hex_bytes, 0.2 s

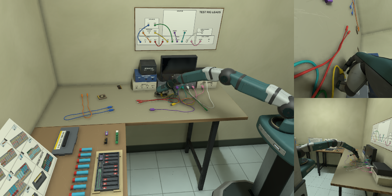R 132 808 1412, 10 84 54, -99 6 9, 5, tips 17 33 106, 18 63 108, 6 43 75. Base. Camera 1633, 1 51 86, 100 -2 0

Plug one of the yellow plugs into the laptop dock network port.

8097E581C7C4803896FFF80182F7E880C7DD7F480D8007E7800800800
